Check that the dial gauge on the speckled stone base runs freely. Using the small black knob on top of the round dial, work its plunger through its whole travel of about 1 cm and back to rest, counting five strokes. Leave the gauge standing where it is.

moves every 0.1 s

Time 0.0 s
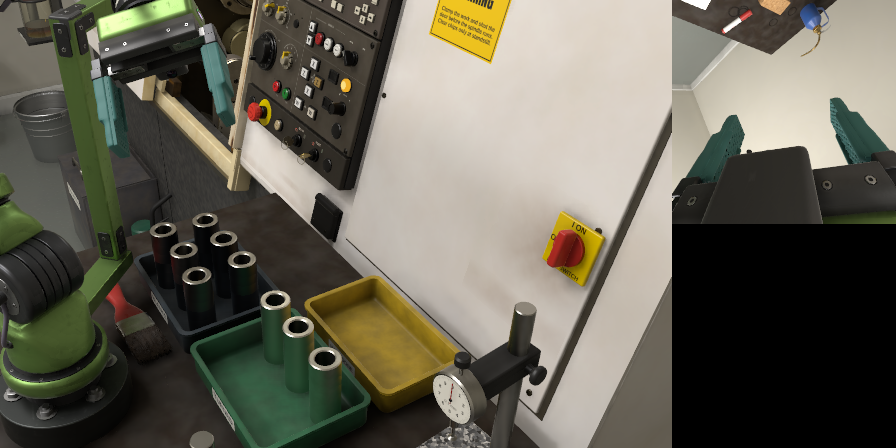C534 R462578407524557422596472510094e374571454

R500500500500500500497
R505502498503502496500
R513506495507505490491
R522510492511509484500
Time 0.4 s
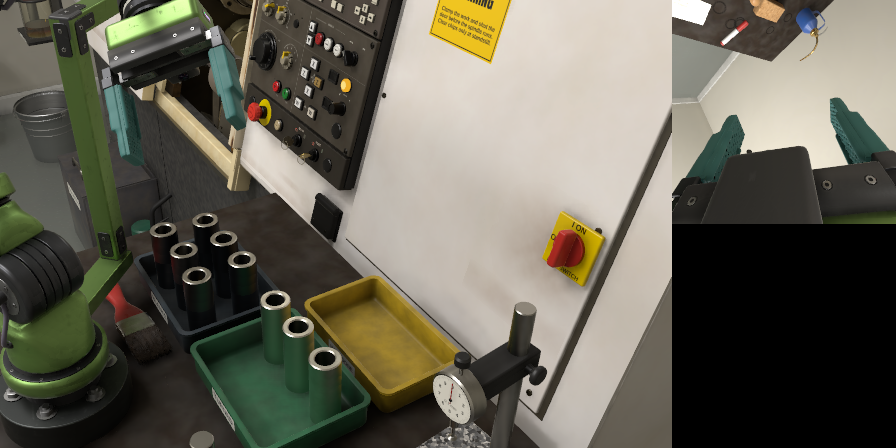C534 R466580406526560424593462502091e376570453

R530513490515512479485
R535516488519515476500
R537517487521517475493
R537517487522518476500
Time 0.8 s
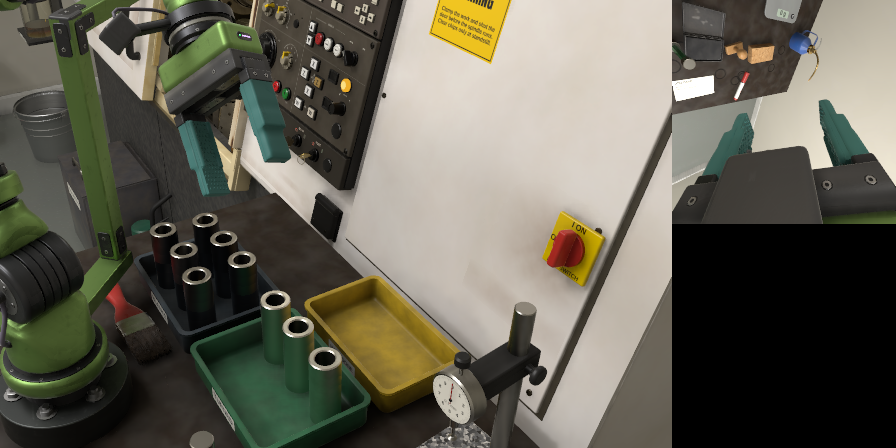C534 R481587400532570436571437467072e386565448

R538518487523519477494
R538518488523520477500
R538518488524520479494
R538518488524521481500
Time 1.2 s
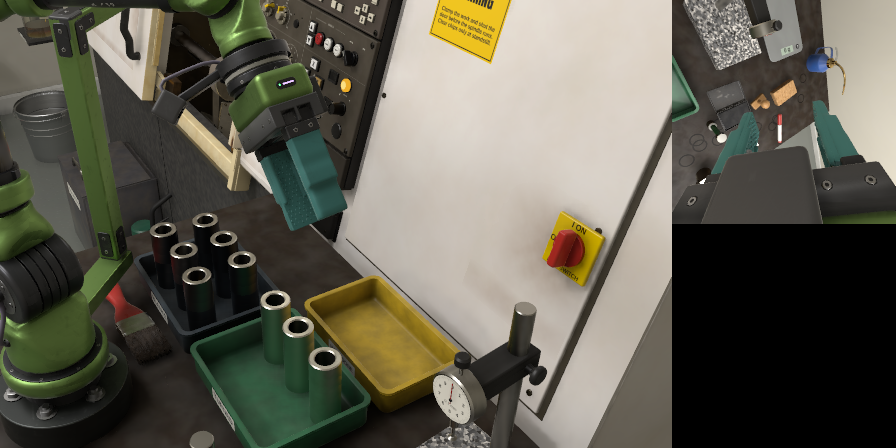C534 R497595395539579452534440428060e398560441

R537519487525522482493
R537520488526522483500
R536521489526523485495
R534522490525523487500
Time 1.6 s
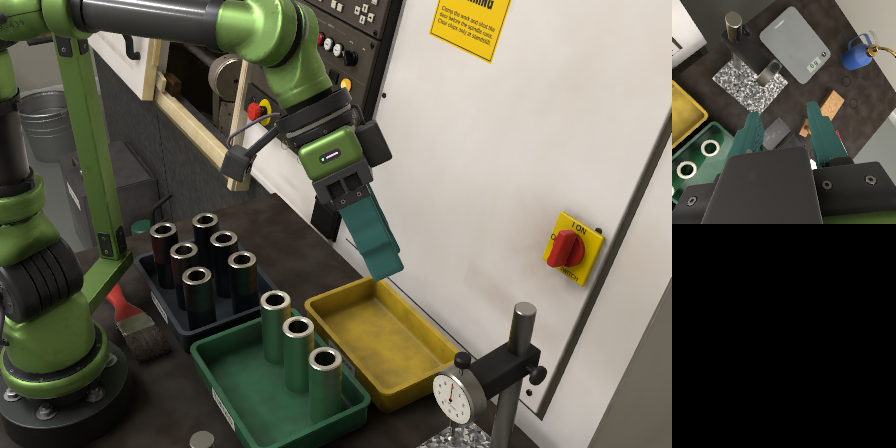C534 R513604390544584469493469405048e412559430

R531522491524521489497
R524520492520518492500
R517517495516514494500
R510511498510509496500
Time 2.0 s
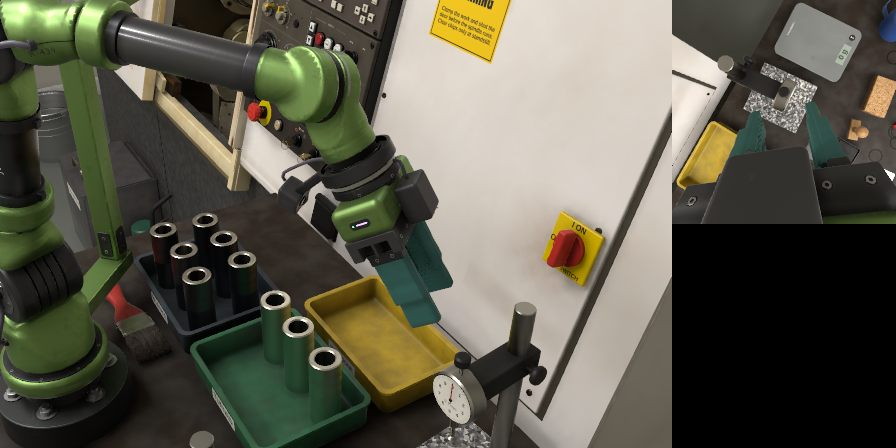C534 R523612387547586482467499406045e421560422

hold
hold
R501502499500499500493
R507513496
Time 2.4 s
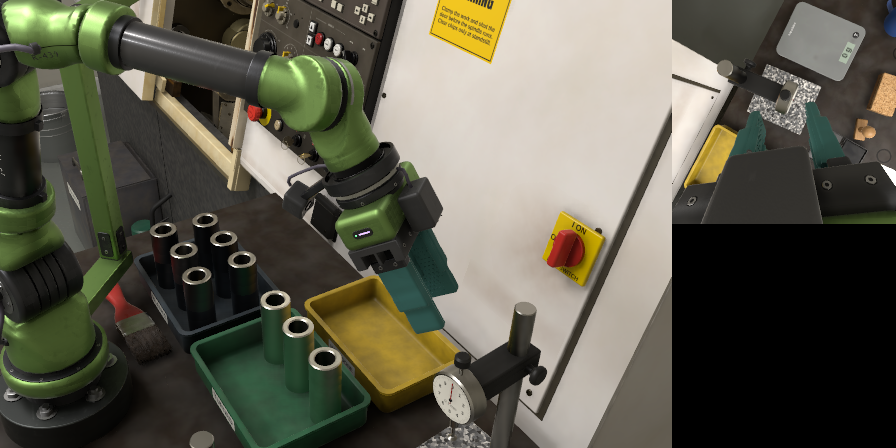C534 R524613387548586483466500406045e422560421

R513525493500500500487
R516530493
R515528494500500500485
R511520495
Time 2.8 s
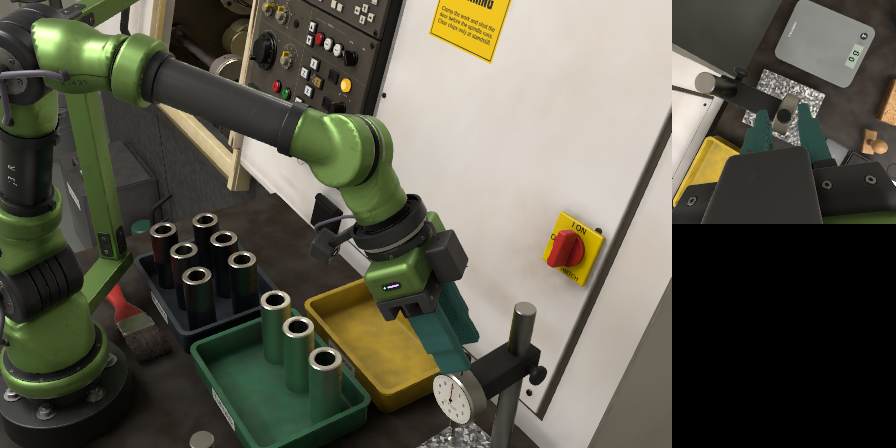C534 R530626384547586483466500406030e429562416

R507512497
R503506499
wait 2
R500499500500500500480
hold
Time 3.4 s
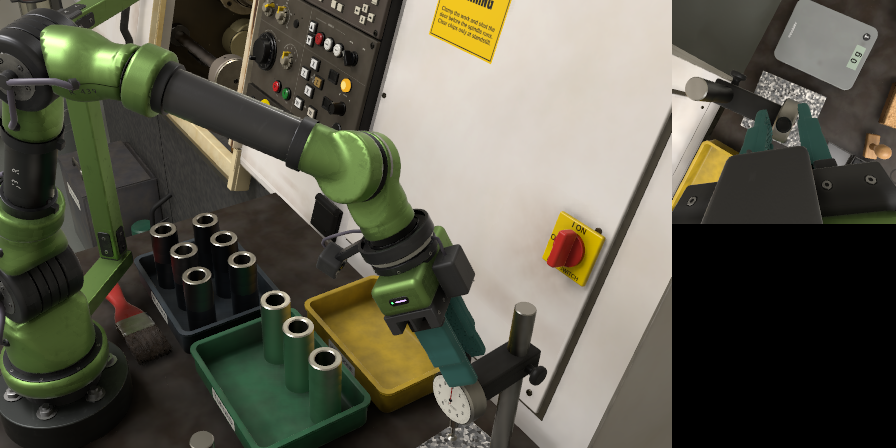C534 R531628383547586483466500406030e431563415

hold
hold
hold
hold
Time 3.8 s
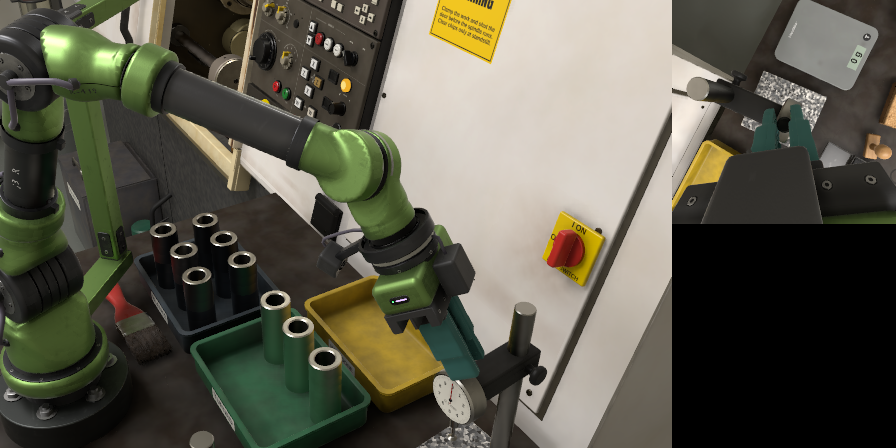C534 R531628383547586483466500406015e431563415

hold
hold
R500496499
R500493499
R500492499
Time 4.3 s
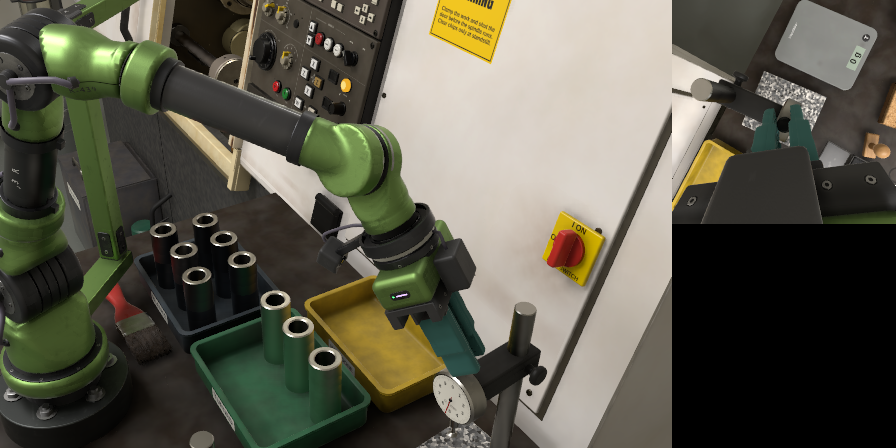C534 R531626383547586483466500406015e431563415

R500494499
hold
hold
R500503499
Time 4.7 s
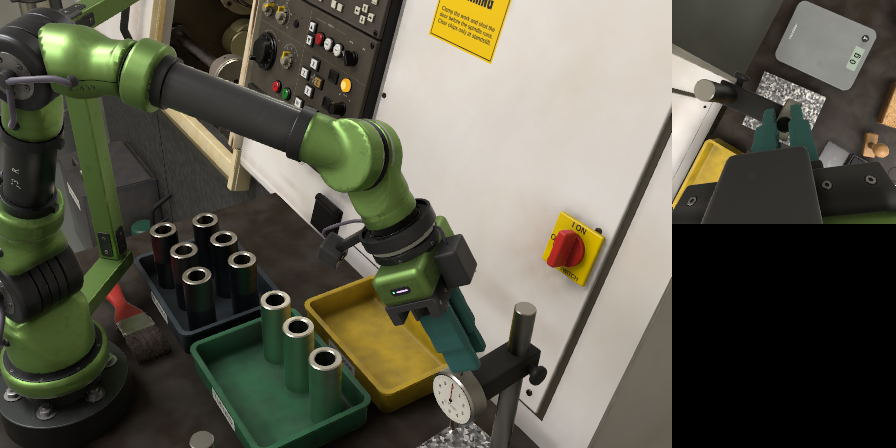C534 R531625383547586483466500406015e431563415

R500507499
R500507499
R500505499
hold
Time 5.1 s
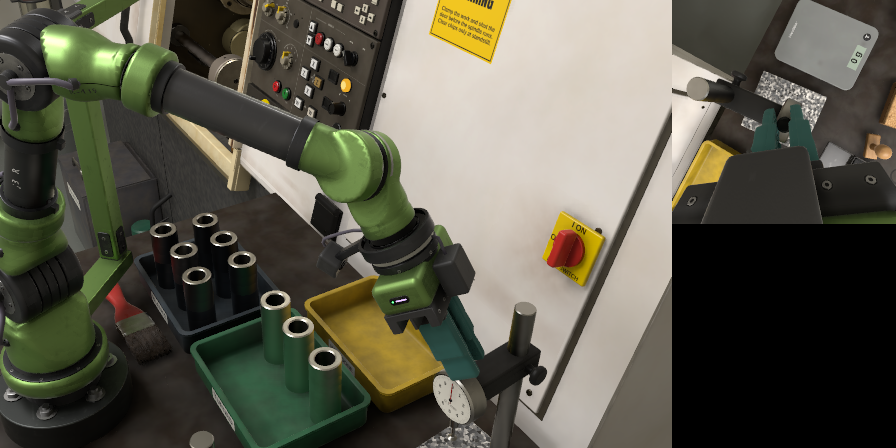C534 R532628383548586483466500406015e431563415

R500501499
R500497499
R500493499
R500492499
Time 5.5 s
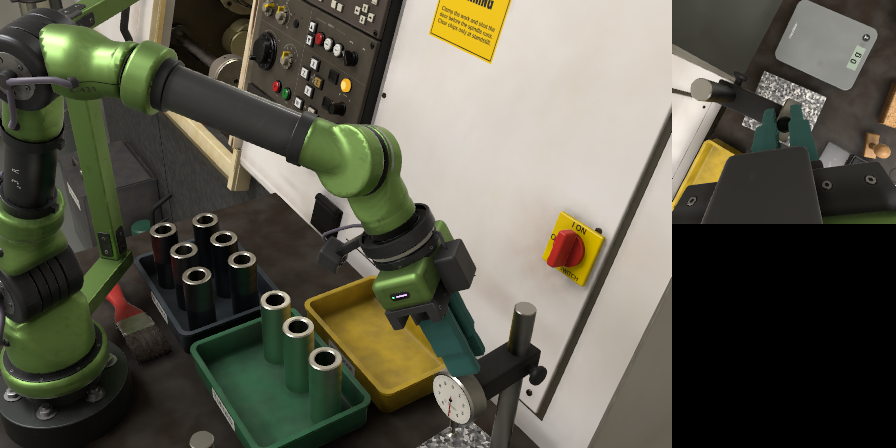C534 R531626383547586483466500406015e431563415

R500494499
R500496499
R500498499
R500503499
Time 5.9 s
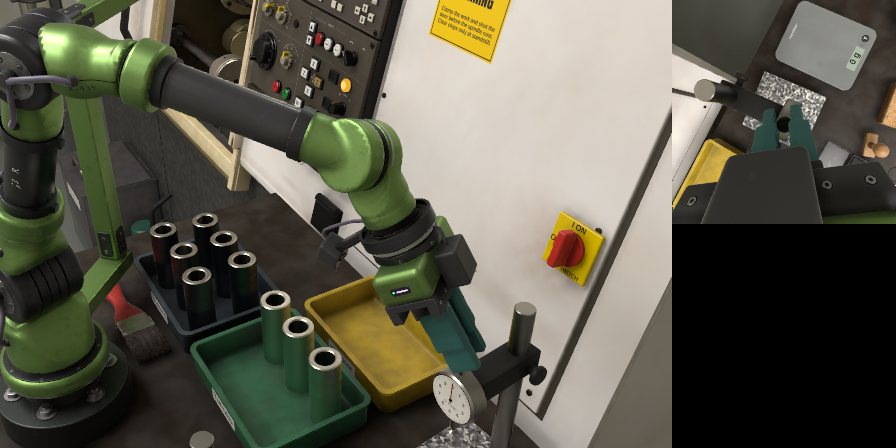C534 R531625383547586483466500406015e431563415

R500506499
R500507499
R500505499
hold
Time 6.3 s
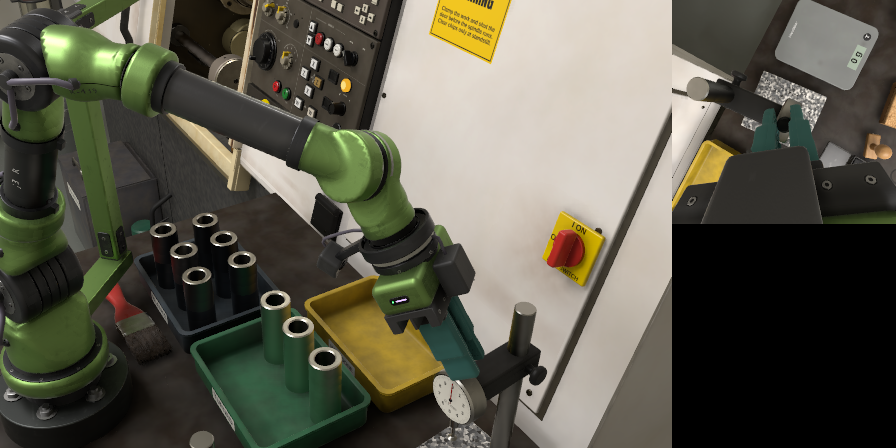C534 R532628383548586483466500406015e431563415

hold
R500497499
R500493499
R500492499
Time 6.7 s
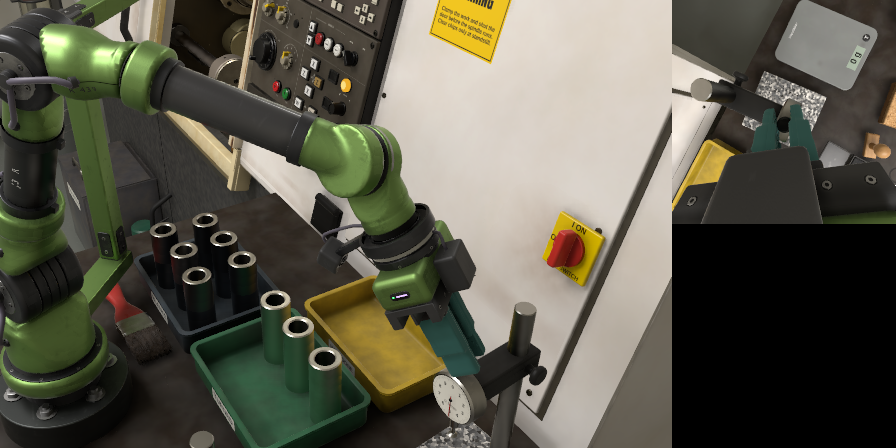C534 R532626383547586483466500406015e431563415

R500494499
R500496499
R500498499
R500503499
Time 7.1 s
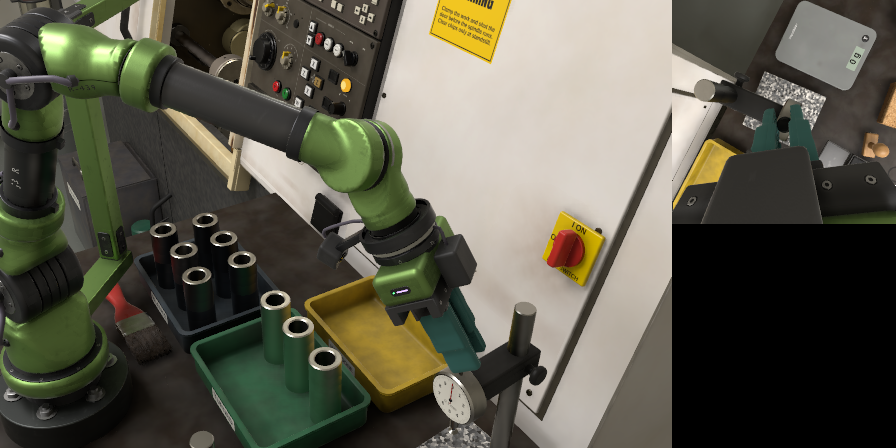C534 R531625383547586483466500406015e431563415

R500506499
R500507499
R500505499
hold
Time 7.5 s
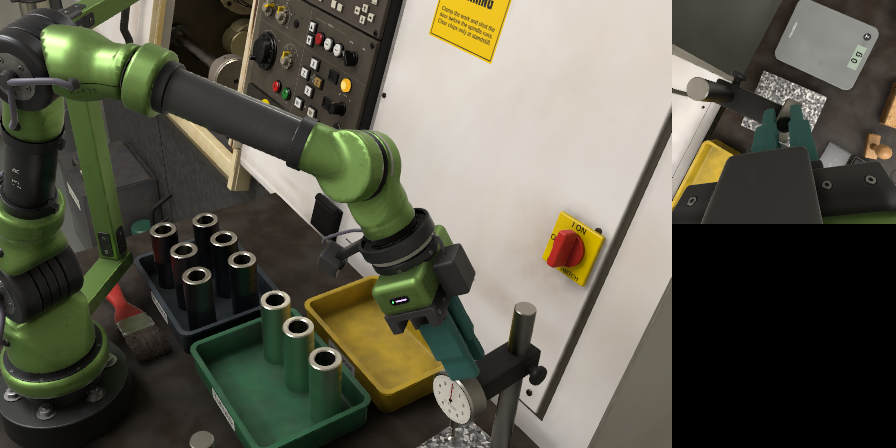C534 R532628383548586483466500406015e431563415

hold
R500497499
R500493499
R500492499
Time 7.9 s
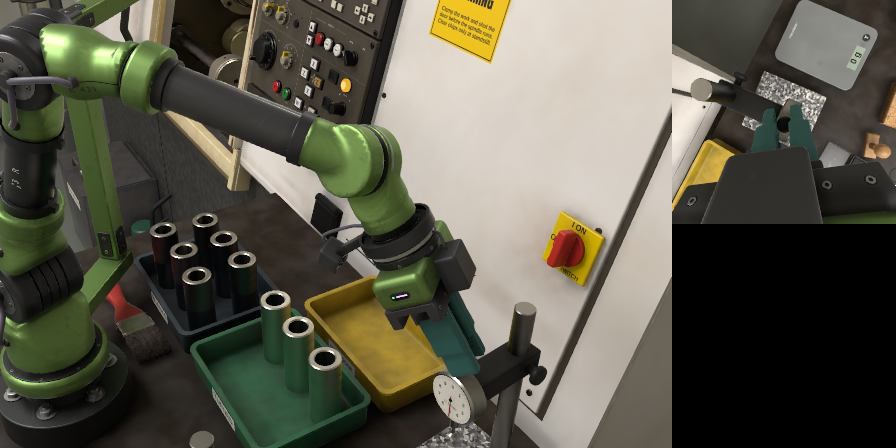C534 R532626383547586483466501406015e431563415

R500494499
R500496499
R500498499
R500503499
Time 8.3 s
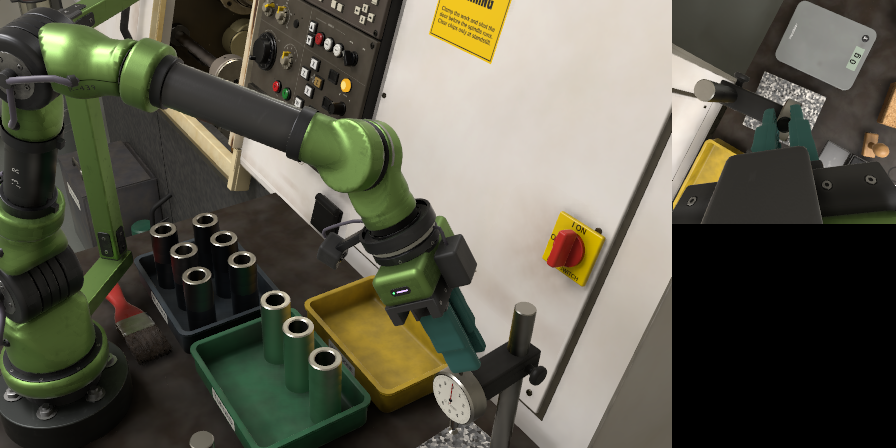C534 R532625383547586483466501406015e431563415

R500506499
R500507499
R500505499
hold
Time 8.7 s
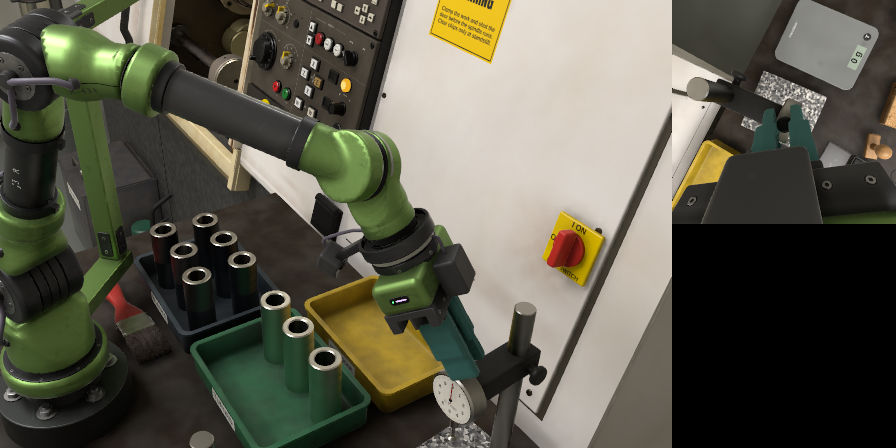C534 R532628383548586483466500406015e431563415

hold
R500497499
R500493499
R500492499
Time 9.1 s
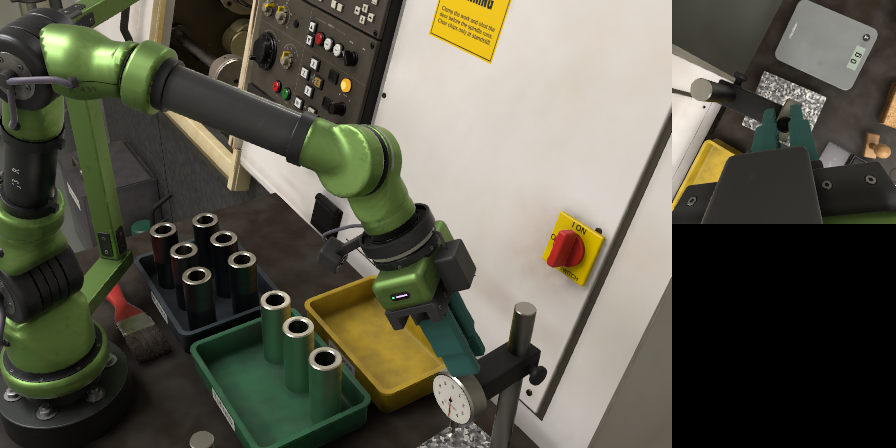C534 R532626383547586483466501406015e431563415

R500494499
R500496499
R500498499
R500503499
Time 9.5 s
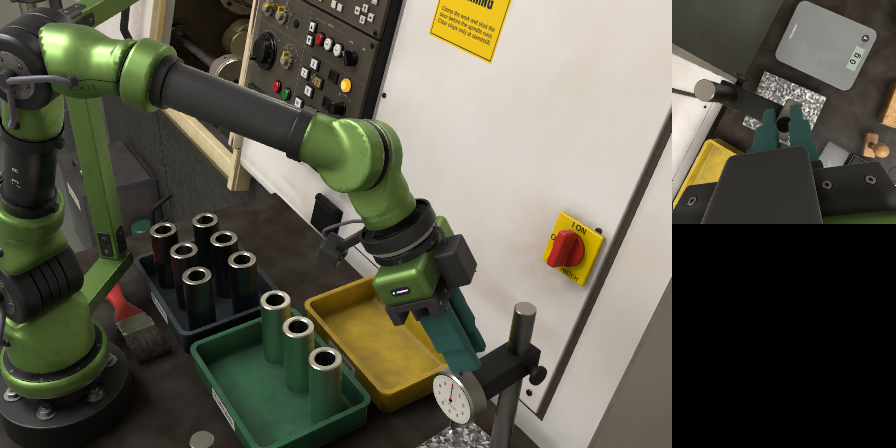C534 R532625383547586483466501406015e431563415

R500506499
R500507499
R500505499
hold
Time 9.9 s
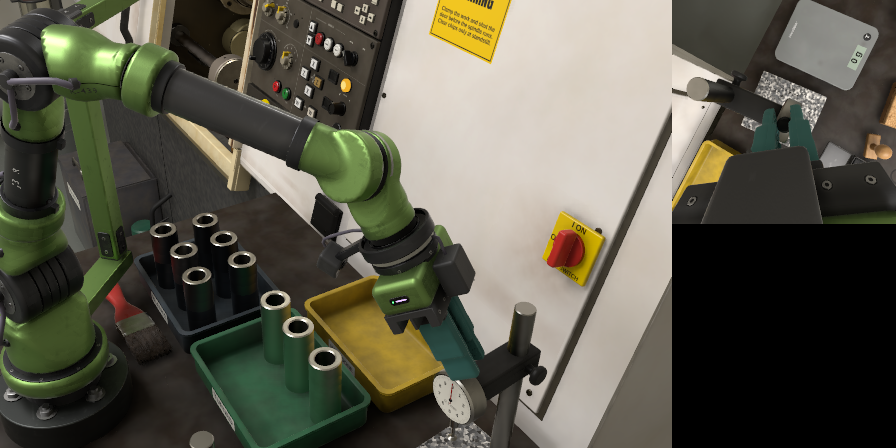C534 R532628383548586483466500406015e431563415

hold
R500501499499500500513
hold
hold
hold
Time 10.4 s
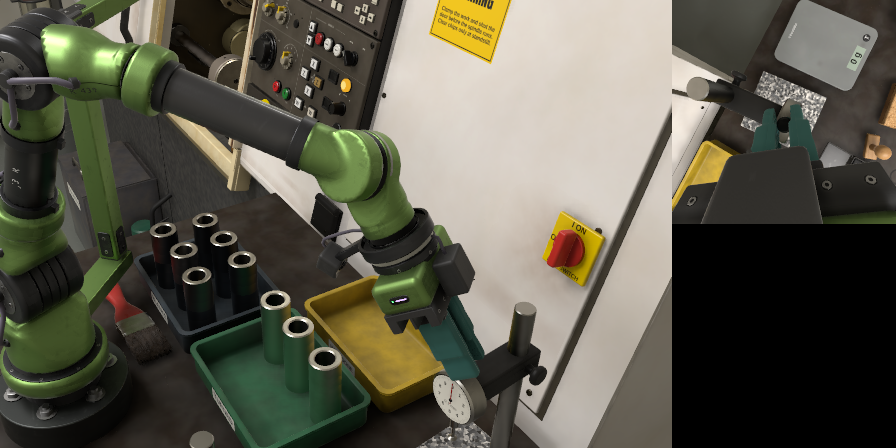C534 R532628383548586483466500406015e431563415

hold
hold
R497496502500500500521
R493487503
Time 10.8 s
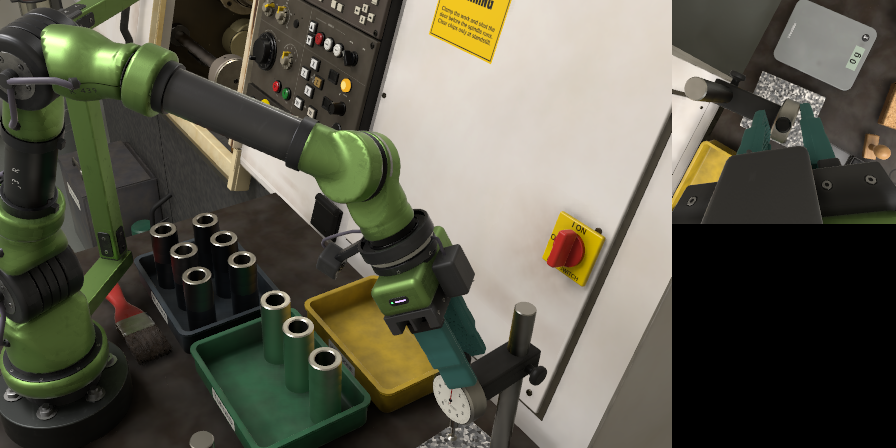C534 R531627383548586482466500406041e431563416

R489477505500500500525
R485468506
R483463506500500500521
R483461506
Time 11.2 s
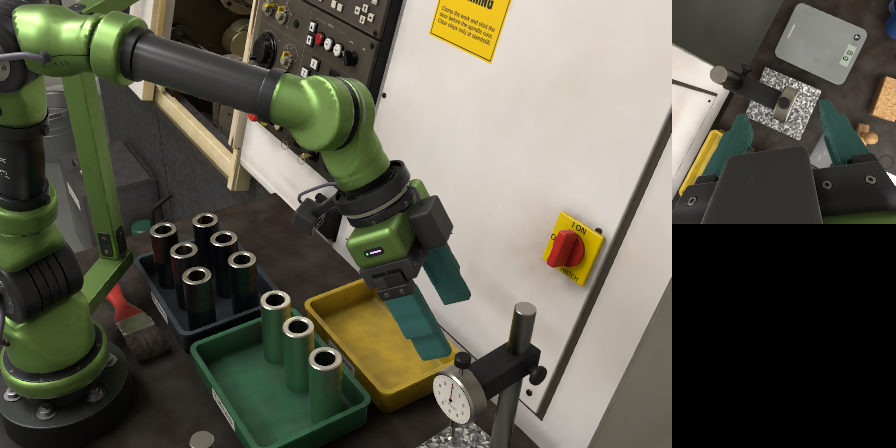C534 R525615386548586482466500406080e424561420

R485465505501500500514
R488471504
R493481503
R497492501
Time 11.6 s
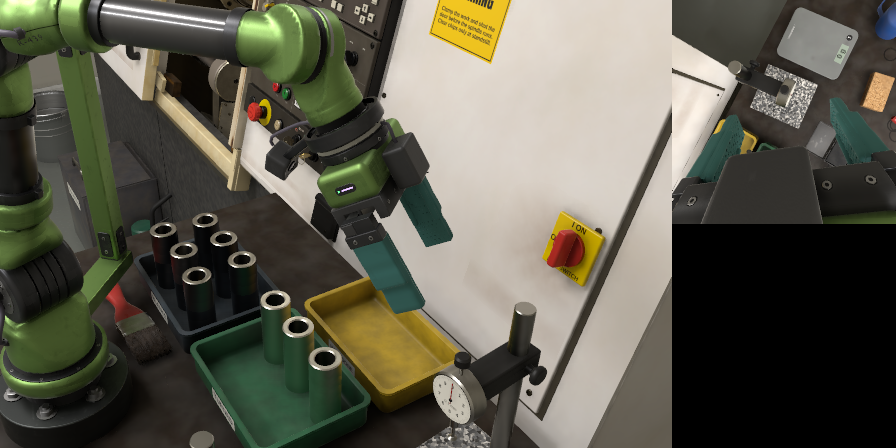C534 R520602388548586483466501406094e419560424

hold
R500500500
hold
hold
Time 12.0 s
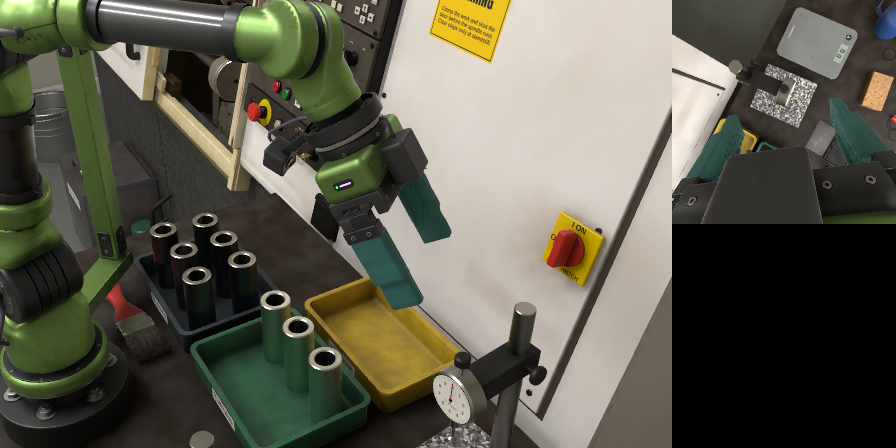C534 R519601388548586483466501406094e419560424

hold
hold
hold
hold
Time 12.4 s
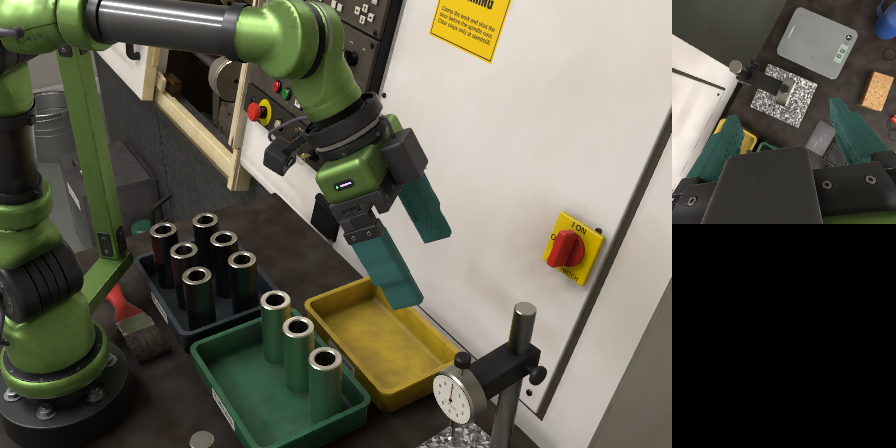C534 R519601388548586483466501406094e419560424

done
